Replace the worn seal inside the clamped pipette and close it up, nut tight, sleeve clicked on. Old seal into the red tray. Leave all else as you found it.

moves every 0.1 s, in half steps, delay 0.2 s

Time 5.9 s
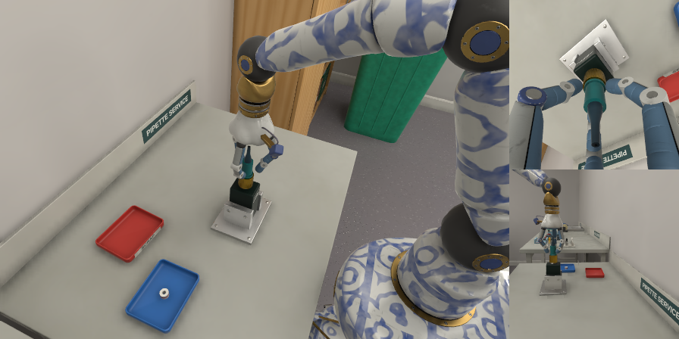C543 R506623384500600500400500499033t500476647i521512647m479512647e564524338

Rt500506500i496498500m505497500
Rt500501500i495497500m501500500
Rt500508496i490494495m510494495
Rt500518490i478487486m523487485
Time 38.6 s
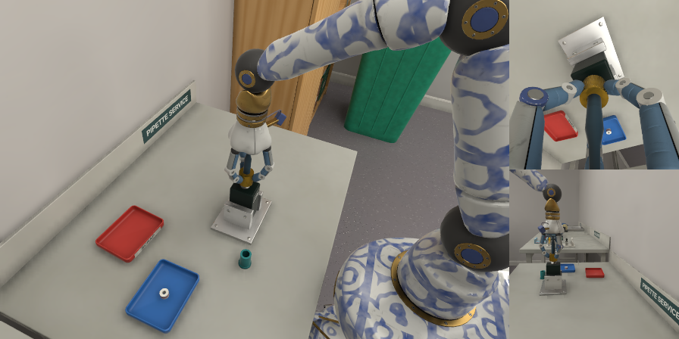C543 R505629384500600500523500403027t500478646i519511647m482511646e568525351

R500498500500420500500
R500498500500464500500
hold
hold
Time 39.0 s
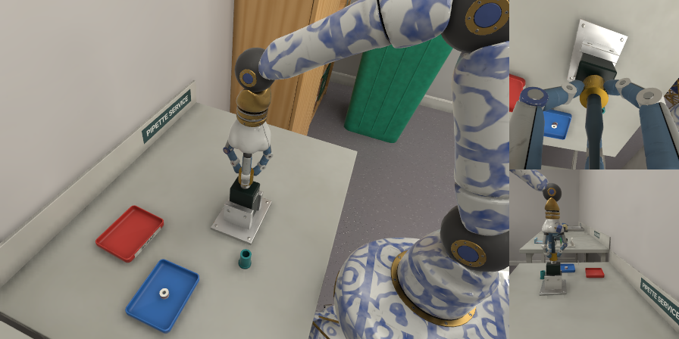C543 R505628384500600500583500444027t500478646i519511647m482511646e570525354

R500502500t500517492i476487486m522488487
R500504500t500513494i481490490m518491491
Rt500505498i493496497m506497497
Rt500499500i501500500m499500500
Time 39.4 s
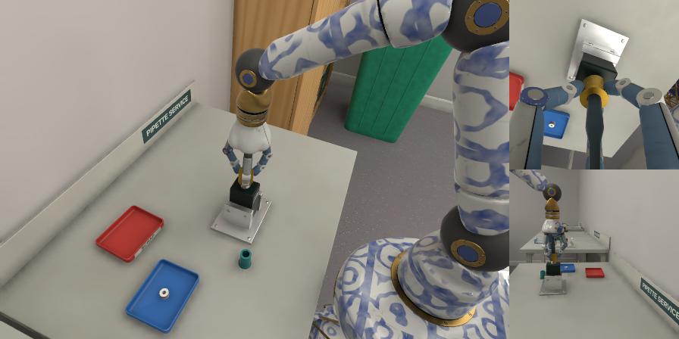C543 R505628384500600500585500447027t500478646i519511647m482511646e570525354

Rt500498500i501500500m499500500
Rt500498500i501500500m499500500
Rt500498500i502501500m499501500
Rt500498500m498501500
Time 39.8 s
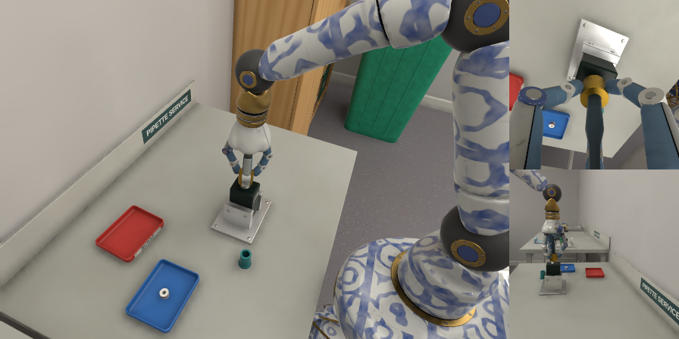C543 R505629384500600500584500447032t500476646i521512647m480512647e570526354

Rt500499500
Ri502501500m498501500
hold
R500498500t500499501
R501488498m499500500
R501476498t500502500i496498499m502498500
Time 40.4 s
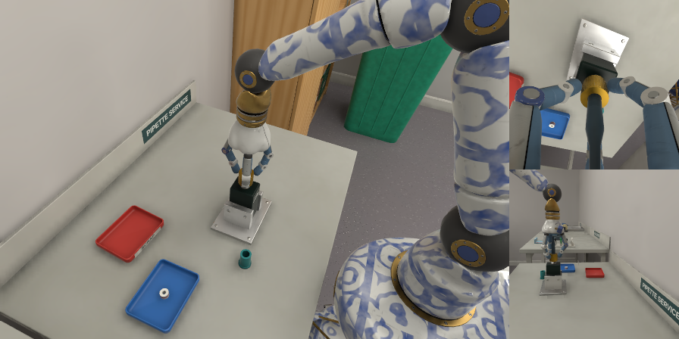C543 R505629384500600500584500446037t500474646i523514647m478514647e570526354

R500464500t500506500i495497500m504497500
R502460501i495497500m504497500
R502466501t500503499i496498499m504498499
R500476500t500509496i488493494m512493494
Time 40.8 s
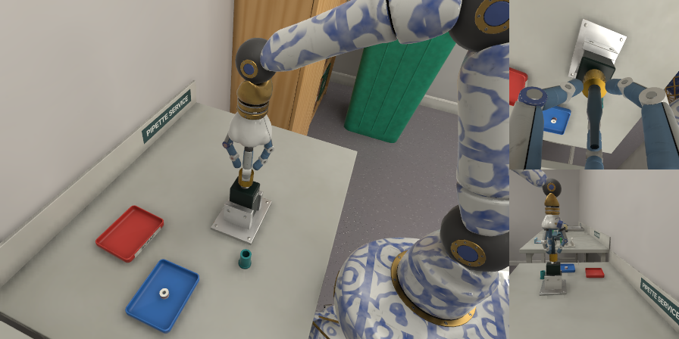C543 R505624384500600500585500447033t500476647i521512647m479512647e572524353

R500488500t500501500i499499500m501499500
hold
Rt500496502
Rt500501501i499500501m500500501
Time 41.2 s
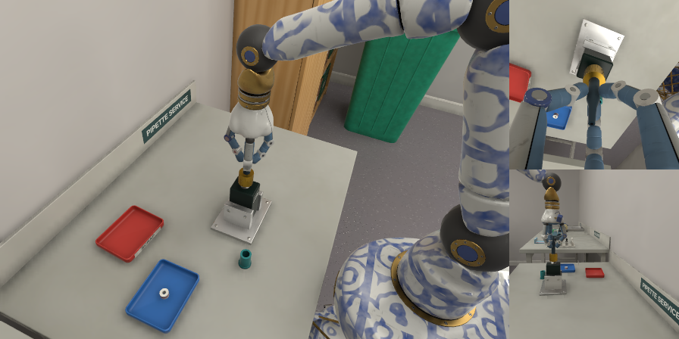C543 R505618384500600500584500447018t500482645i514508645m486508645e573523351

Rt500505500i496498500m504498500
Rm504498500
Rt500502499i497498499m502499499
Rt500508497i490494495m510494495
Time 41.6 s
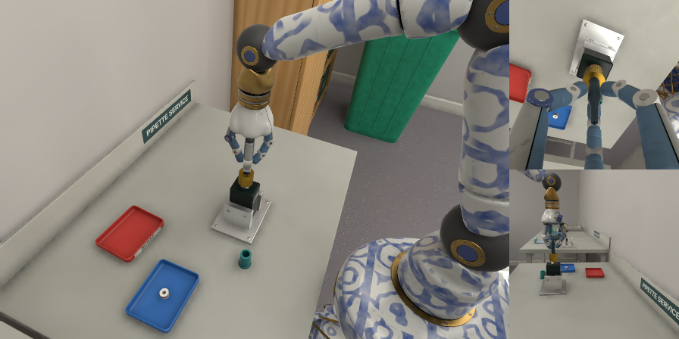C543 R505618384500600500584500446020t500482647i515509647m484509647e573523351

Rt500514494i483490490m516491491
Rt500511495i486492492m513493493
Rt500512494i485491491m514492492
hold
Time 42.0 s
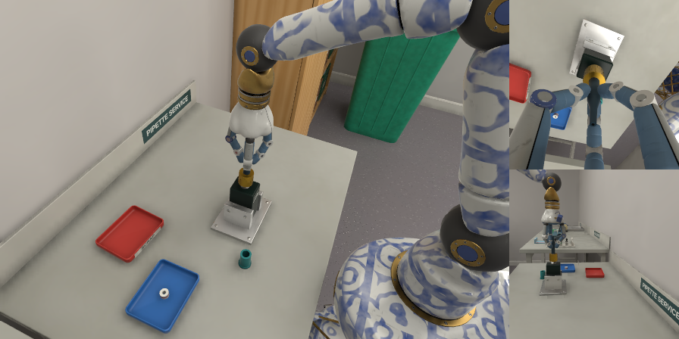C543 R505618384500600500584500446011t500487646i511507646m489507645e573523351

hold
R500494500
R500490500
R500490500
R500492500
R500494500
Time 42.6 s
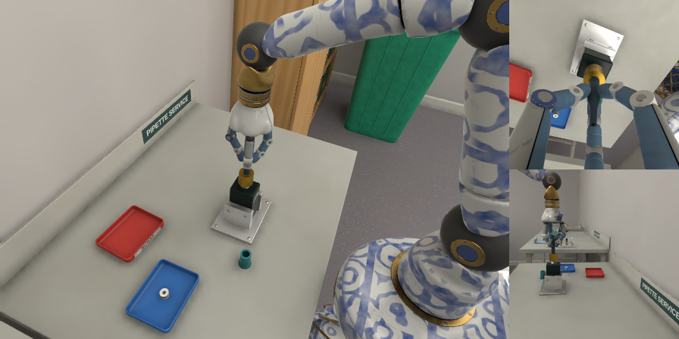C543 R505617384500600500584500446011t500487646i511507646m489507645e574523351

R500492500
R500488500
R500480500500502500500
R500464500500512500500t500513493i484490490m515491491
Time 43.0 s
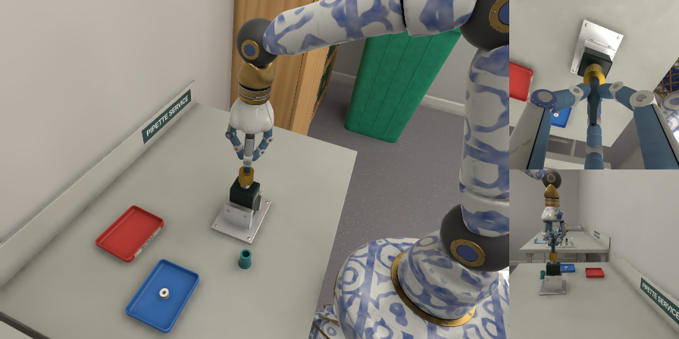C543 R505615384500600500584500446011t500487646i511507646m489507645e574523351

R502448501500526500500t500515492i482488488m517490489
R507438510500534500500t500517490i480487486m519489487
R512436523500536500500i479487485m520488486
R523456547498534499500t500517490
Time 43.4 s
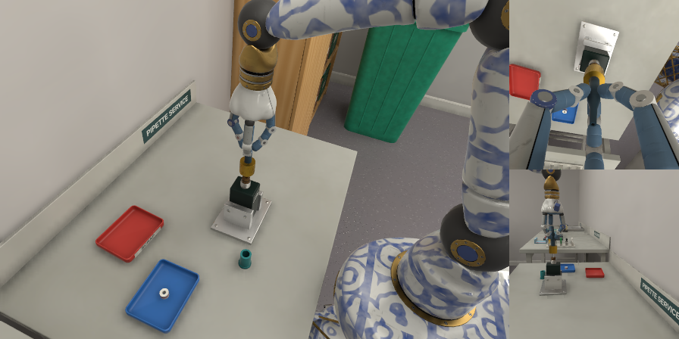C543 R505608384500600500579500438010t500487646i511507646m489507645e576522349

R535482570498536499500
R543502587500536500500
R547514593500536500500
R543536585500536500500
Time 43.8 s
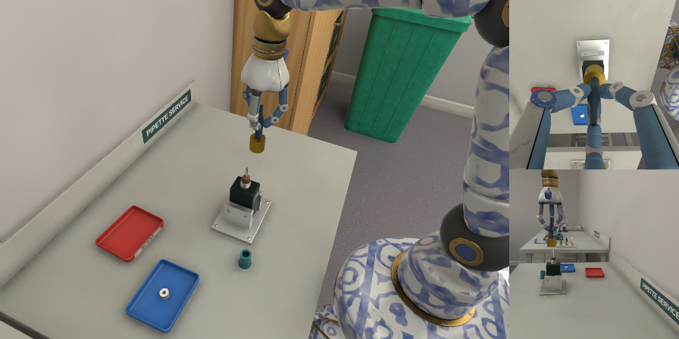C543 R512599396500600499556500417010t500487646i511507645m489507645e578521349

R536562568501536498500
R522584545503534499500
R512600523502534501500
R503606508502536501500
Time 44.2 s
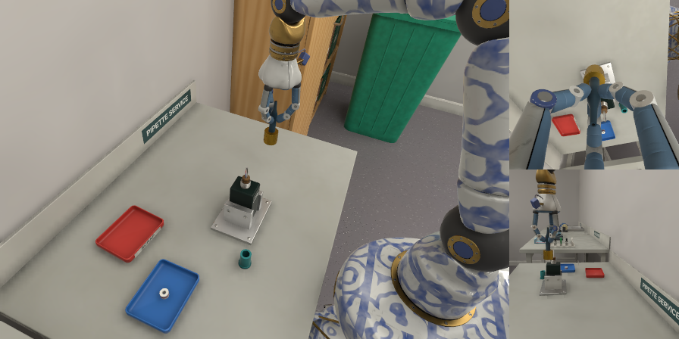C543 R520609413500600499532499405010t500487646i511507645m489507645e577524357

R499608502502536501500
R500604500500536500500
R501594498500536500500
R499572497502536501500
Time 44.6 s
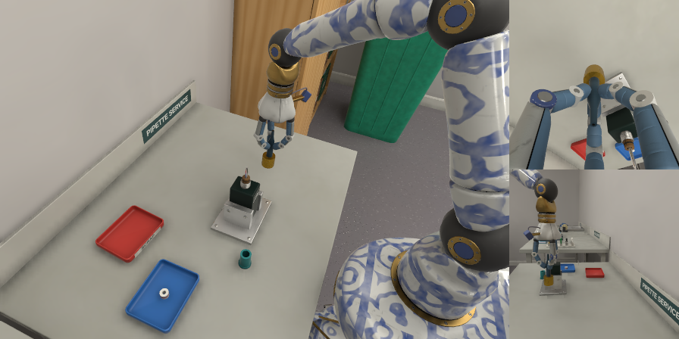C543 R521630415500600500508500400010t500487646i511507645m489507645e572529363

R501546498502532501500
R500520500500520500500
R500504500
hold
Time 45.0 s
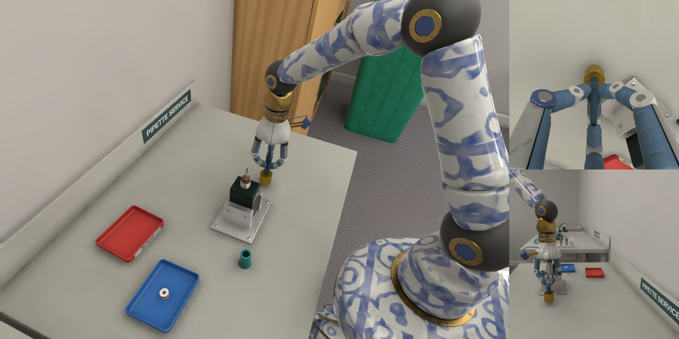C543 R521647414500600500482500402010t500487646i511507645m489507645e566534368

hold
hold
R500502500
R500506500i480486485
R500510500
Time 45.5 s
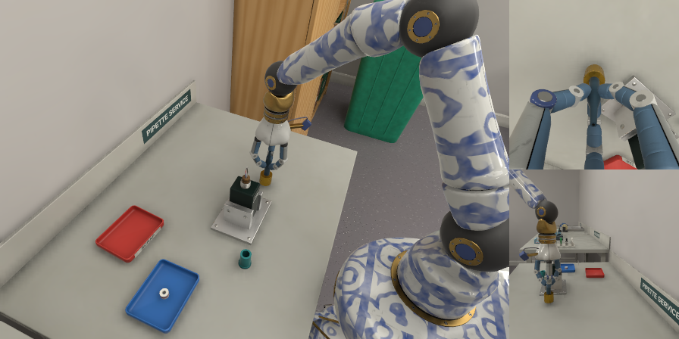C543 R521647414500600500479500402010t500487646i511507645m489507645e566534368

R500510500
R500510500
R500510500
R500512500
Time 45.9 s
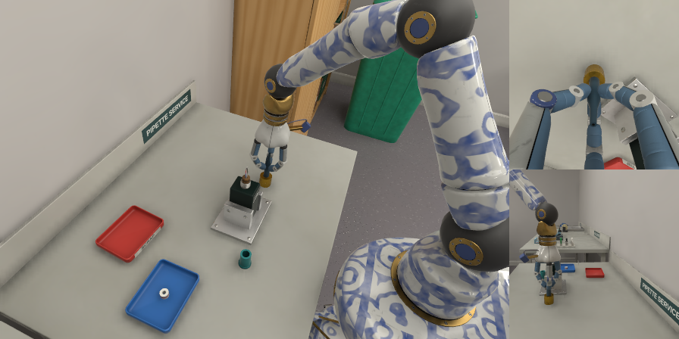C543 R521649415500600500479500402010t500487646i511507645m489507645e565535369

R500512500
R500510500502500501500
R500510500t500512493i487490491m513492492
R500510500
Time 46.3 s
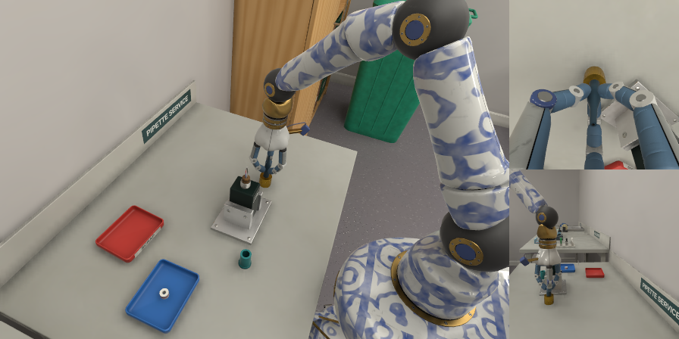C543 R521652415500600499479500402010t500487646i511507645m489507645e564536370

R500512500
R500512500
R500510500
R500498500t500513493i485489490m514491491
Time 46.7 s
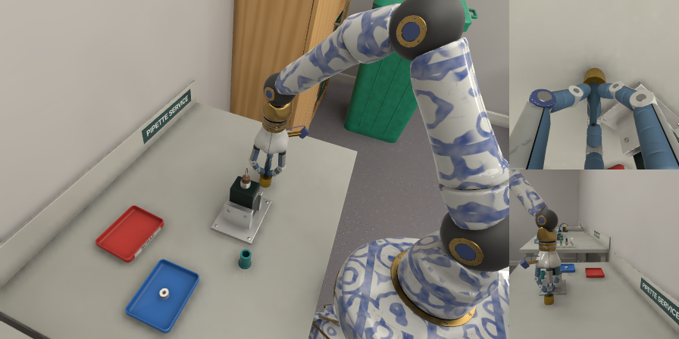C543 R521654415500600500479500402010t500486646i511507645m489507645e563537370

Rt500514493i484489490m515490491
hold
hold
hold
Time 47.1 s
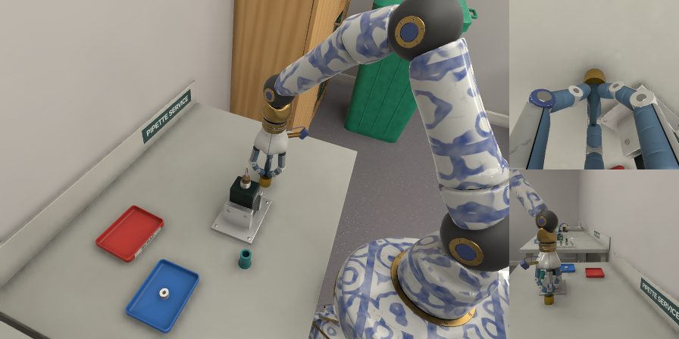C543 R521655415500600500479500402010t500486645i511506645m489506645e563537371

hold
Rt500512494i487491492m512492493
Rt500505498i495496498m505497498
Rt500499500i501500500m499500500
Rt500499500i501501500m499501500
Rt500498499i501501499m499501499
Rt500498500i502501500m498501500
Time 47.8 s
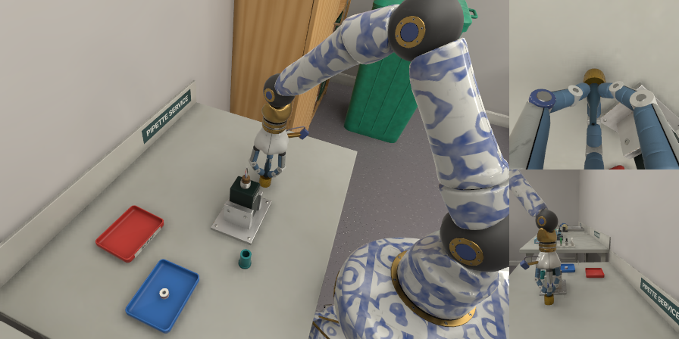C543 R521655415500600500479500402013t500485646i512507646m488507646e563537370

Rt500497500i503501500m497502500
Ri503501500
Rt500497500i503502500m497502500
Rm497501501
Rt500498501i502501501m498501501
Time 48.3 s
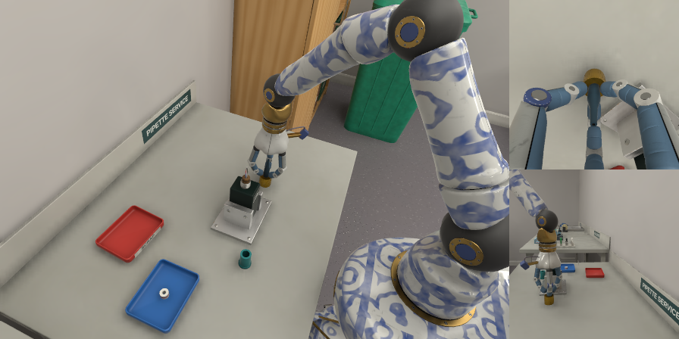C543 R521655415500600500479500402020t500481646i516509646m485509645e563537371

hold
Ri501501501
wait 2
R501482498500508500500t500496500i504502500m496502501
R501458498500518500500
R500432500500520500500m497502500
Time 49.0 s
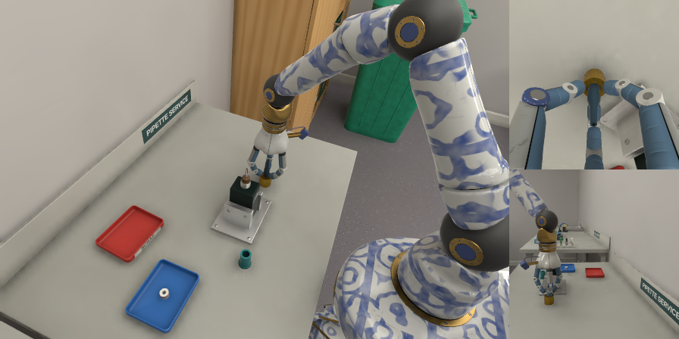C543 R521654415500600500478500402026t500479647i518511647m482510646e563537371

R502412501498520499500
R500400500498520499500
R497398497500520500500
R490404483500518500500
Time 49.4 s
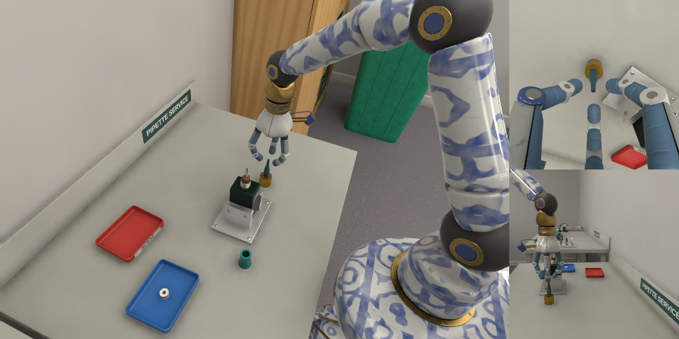C543 R521638415500600500463500407034t500475647i522513647m479512646e567532365

R483414464498518499500
R472434444498520499500
R464454427498520499500
R458472416499520497500
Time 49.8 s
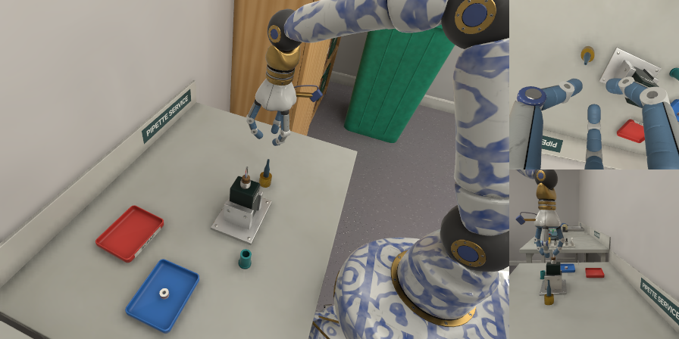C543 R518618409500600500450500413034t500475647i522513647m479512646e572525356

R455486414500518500500
R461502426500518500500
R469518441498520499500
R480542461498520499500
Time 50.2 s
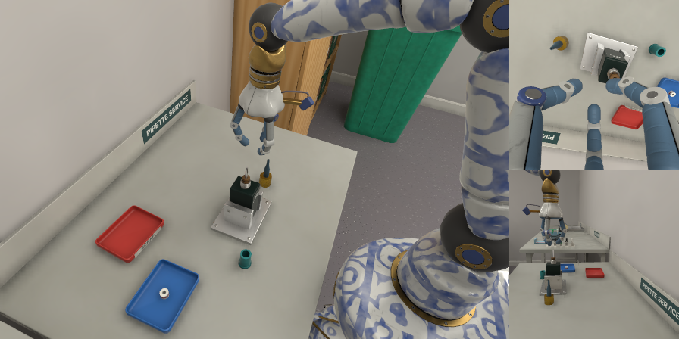C543 R510613393500600501439500421034t500475647i522513647m479512646e573523348

R491558481499520502500
R496552494499520502500
R500536500500518500500
R500520500500510500500
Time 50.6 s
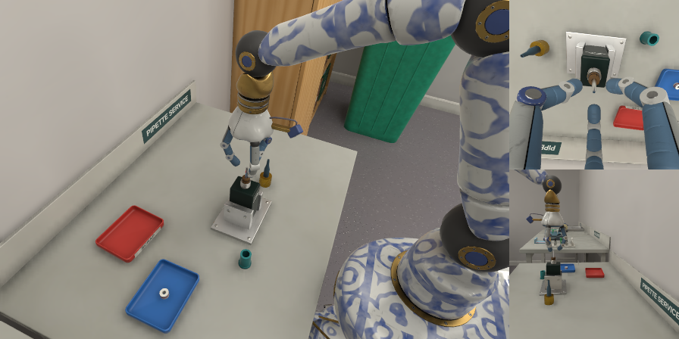C543 R505622384500600500426500432034t500475647i522513647m479512646e569523346

hold
hold
hold
R503512499t500502499i498499499m501499499
R503522499t500507498i492495497m507496497
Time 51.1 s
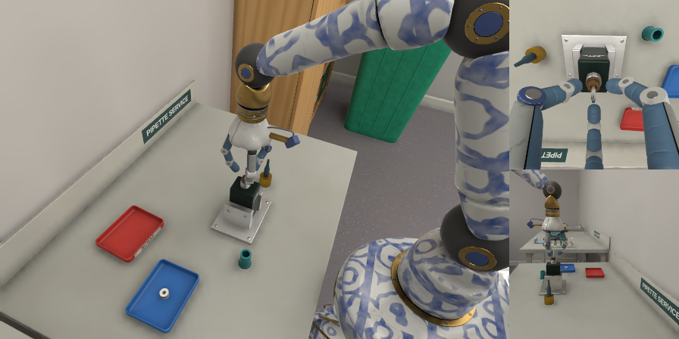C543 R505626384500600500422500437034t500475647i522513647m479512646e567524347

R502526501t500502500i498499500m501499500
R502524501t500503499i496498499m503498499
Rt500509496i488493494m511494495
Rt500501500i499499500m500500501
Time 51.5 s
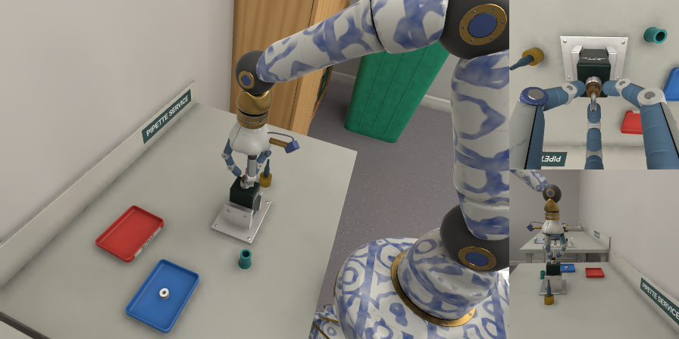C543 R506630384500600500422500437025t500479646i517510645m482510645e566525348

R501500498t500505498i493496497m506497497
Rt500508497i489494494m512493494
Rt500514493i483490489m519489489
Rt500509496i488493493m514492492
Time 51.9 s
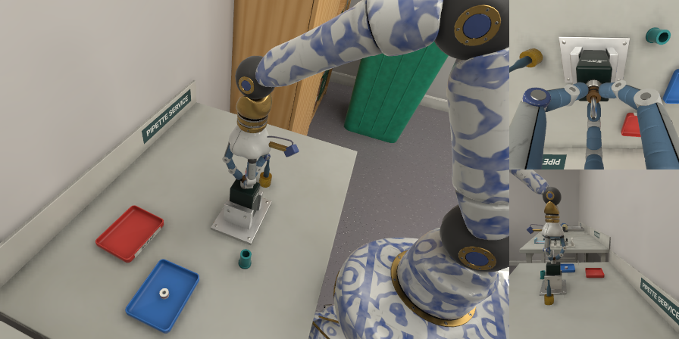C543 R506632384500600500422500437017t500483644i513507644m485508644e566526348

Ri488493493
Rt500511494i486492491m515491490
Ri485491490m516490490
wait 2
R502490501
R502478501
R500460500
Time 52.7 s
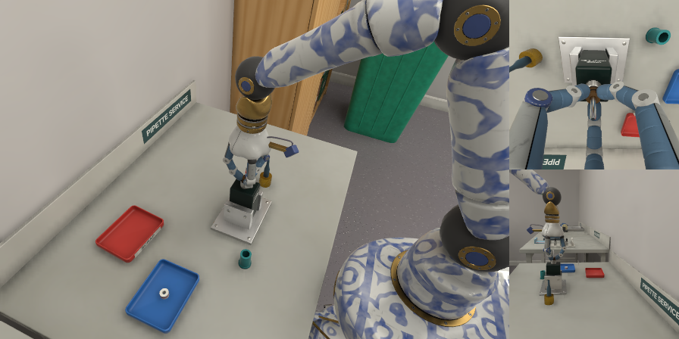C543 R506632384500600500422500437012t500486643i511506643m487508644e566526348

R500446500
R500432500500498500500
R496428500500496500500
R482438496499492502500
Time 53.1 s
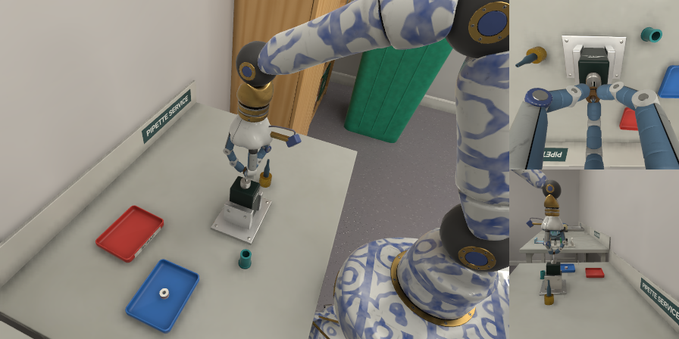C543 R506623384500600500422500437012t500485644i510506643m487507644e568524347

R464460488499490502500
R437500483500490500500
R418526477500488500500t500506497i492495496m510494494
R407536474501488503500t500508496i491494494m511493493
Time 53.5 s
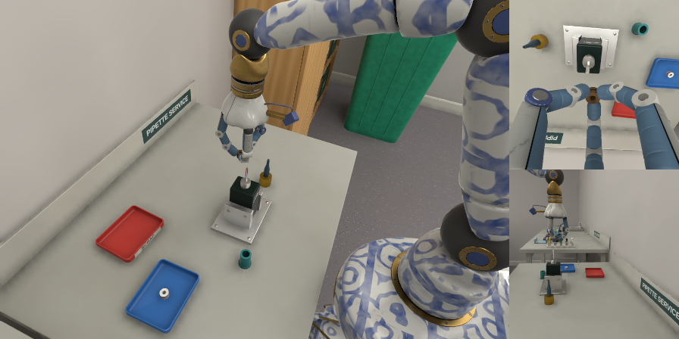C543 R500612382499600500426499432012t500485644i510506643m487507644e570523345

R403536472501490503500t500510495i488493493m514491491
R403536472501490503500t500512494i486491491m516490490
R400538473500488504500
R403538472500488504500
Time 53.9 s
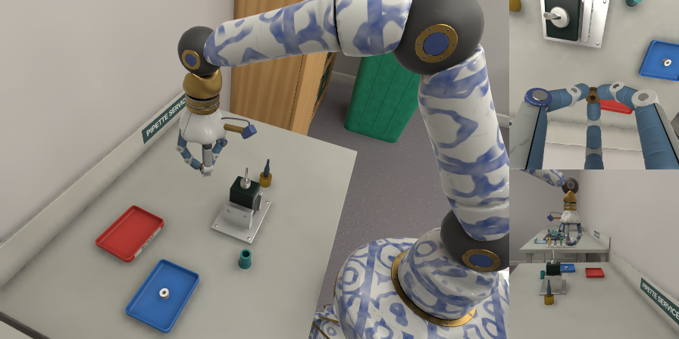C543 R482619377499600500432500427012t500485644i511506643m487507644e555531349

R402538474501488503500
R402540474501490503500
R407548474500490504500
R418564477500488504500
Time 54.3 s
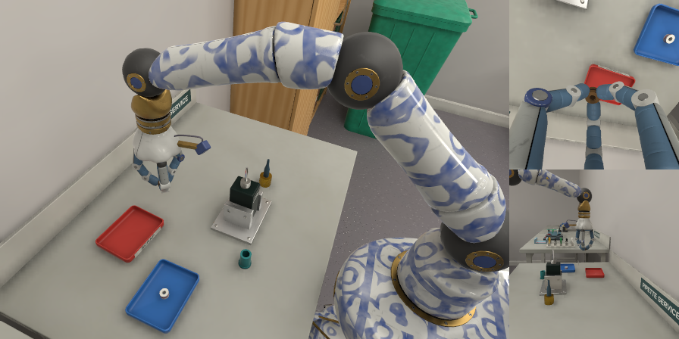C543 R461627372498600500438499421012t500485644i510506643m487507644e538546350

R434578482503488503500
R455588489503488503500
R475588493500490504500
R490570498500490504500
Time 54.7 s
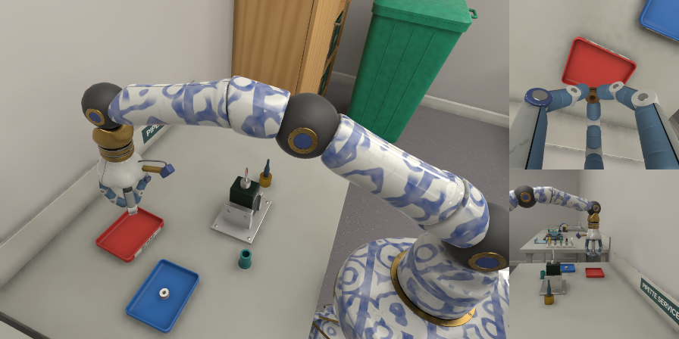C543 R443640367497600501445499416012t500485644i510506643m487507644e524568348

R497544501501490503500
R499520502501494503500
Rt500507496i493495496m509494494
R500500500i494495496
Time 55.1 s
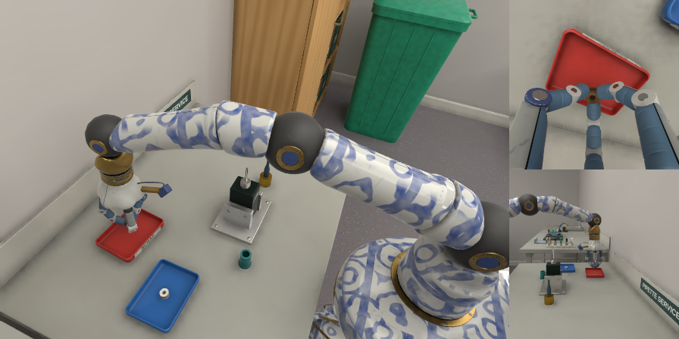C543 R440656366495600501453499412012t500485644i510506643m487507644e521576349

R500500500500500500500m509495495
hold
hold
hold
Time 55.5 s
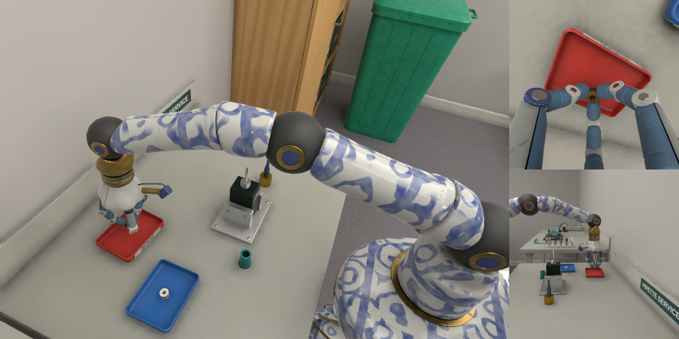C543 R440656366495600501453498412013t500485644i511505643m487507643e521576349

R500502500
R501508498
R501510498
R503508499
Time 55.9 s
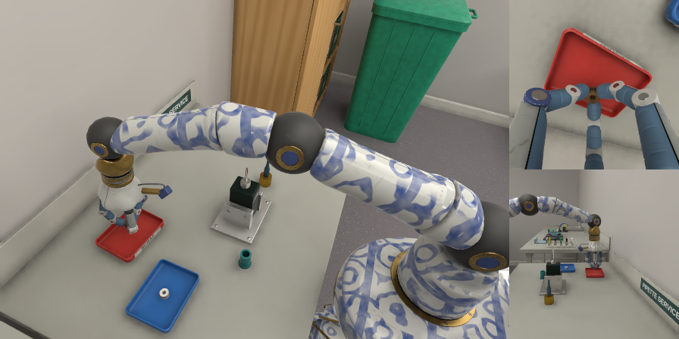C543 R439657366495600501453498412013t500485644i512506643m487507643e521576349

R503508499
R501510498
R500510500
R500508500
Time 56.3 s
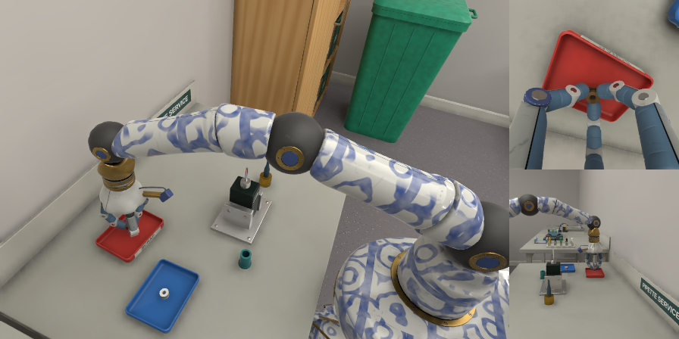C543 R440659365495600501453498412013t500485644i512506643m487507643e521577349

R500508500
R500508500
R500508500i492495496m508494495
R500510500
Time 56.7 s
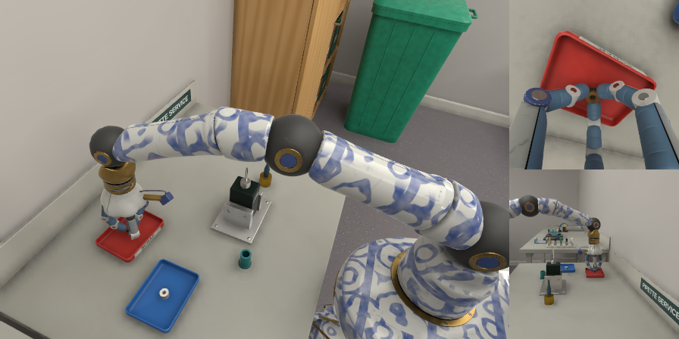C543 R440661365495600501453498412013t500485644i512506643m487507643e520578349

R500510500
R500508500
hold
hold
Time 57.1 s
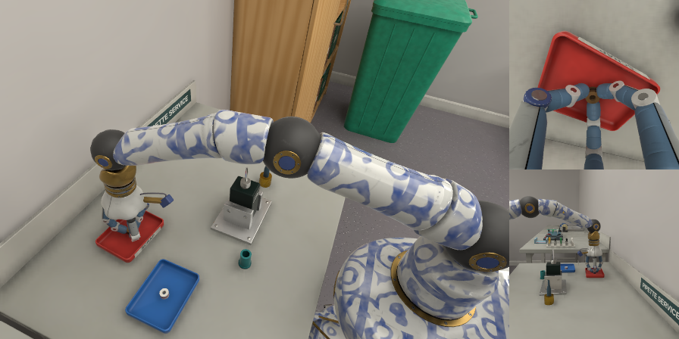C543 R440663365495600501453498412013t500485644i511506643m487507643e520579349

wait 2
Rt500506497i494496496m506496496
R500498500t500502499i498499499m502498499
Rt500499500i501500500m499500500
Ri501500500
hold
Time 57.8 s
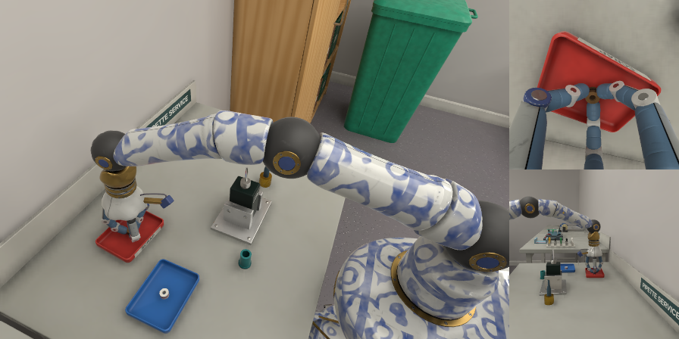C543 R440664365495600501453498412013t500484644i511506643m486507644e520579349

hold
R503478499t500499500i501501500m499501500
R503456497t500498500
R513440486i501501500
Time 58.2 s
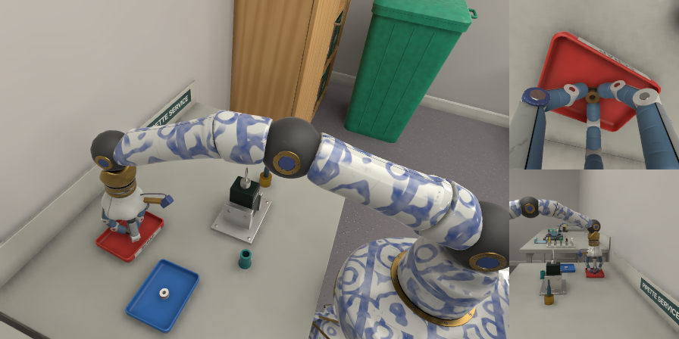C543 R440664365495600501453498412016t500483644i513506644m485507644e520579349

R523436468501498498500i504502501m498501501
R539450445499496497500t500497502i505503502m497502502
R553472429499496497500t500496502i505504502m496503502
R560486419500496496500i504503502
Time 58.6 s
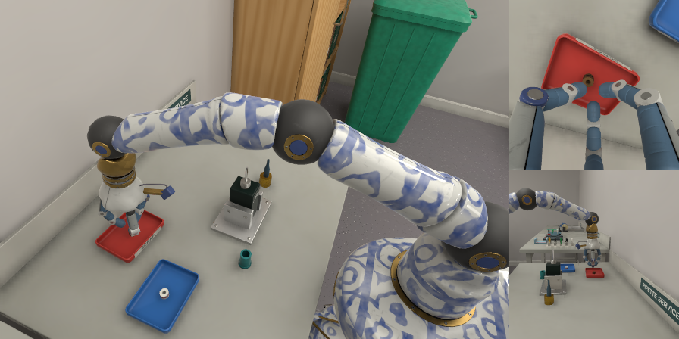C543 R441654363495600501453498412019t500481644i514507644m484508644e523568347

R562494414500496496500t500498501m498502501e535434456
R564498415499496497500e533444455
R562500418500496496500i501501500e531456464
R549516434498494495500t500499500e516476474
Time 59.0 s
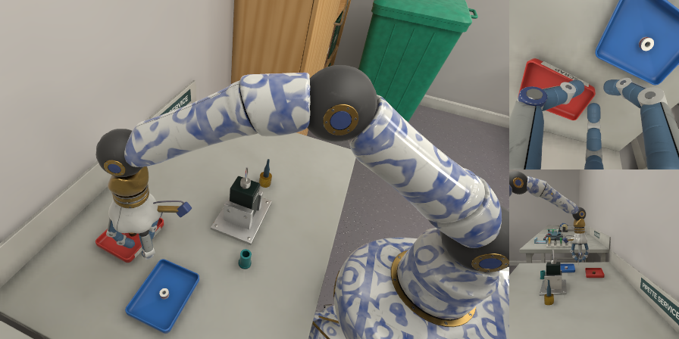C543 R454648345496600501456499410029t500477646i520511646m480511646e531551339

R534534452498494495500e501494483
R518538473
R507534488499496497500
R502520496
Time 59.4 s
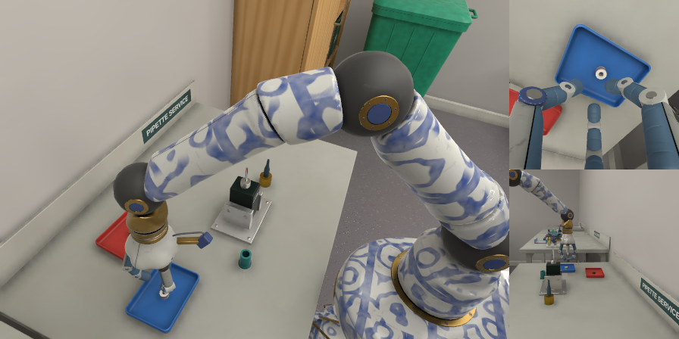C543 R465650331498600501459500409031t500476646i520512646m480512646e535545333

R500508500
hold
hold
hold
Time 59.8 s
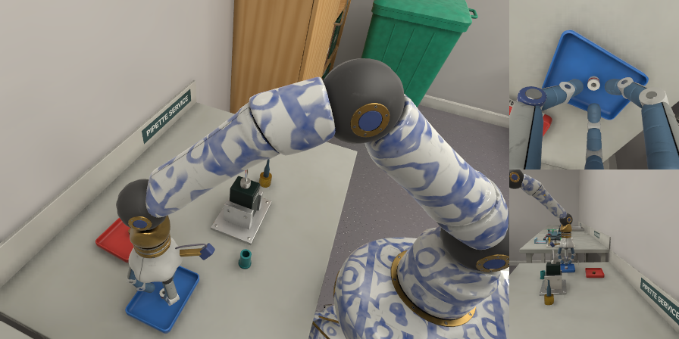C543 R466656328500600500461500408031t500476646i521512646m480512646e534547333

R500502500
R500508500
R500510500
R502510501
R502510501
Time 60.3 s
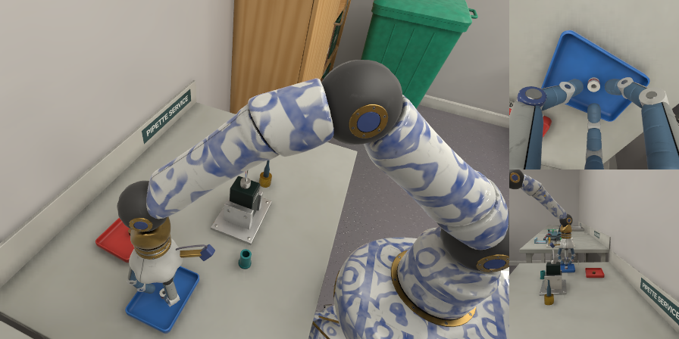C543 R466658328500600500461500408031t500476646i521512646m480512646e533547333

R502510501
R500510500
R500510500
R500510500
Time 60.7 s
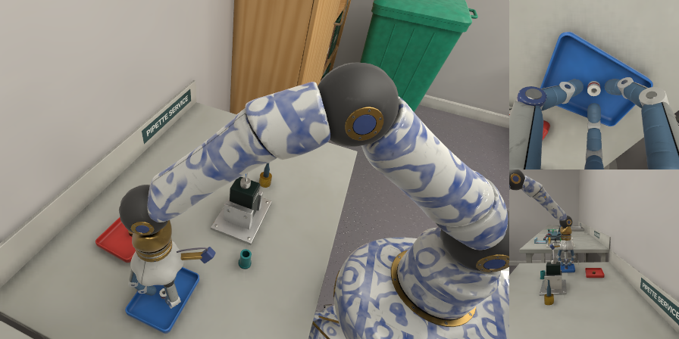C543 R467660328500600500461500408031t500476646i521512646m480512646e532548333

R500510500
R500508500
R500508500
R500510500
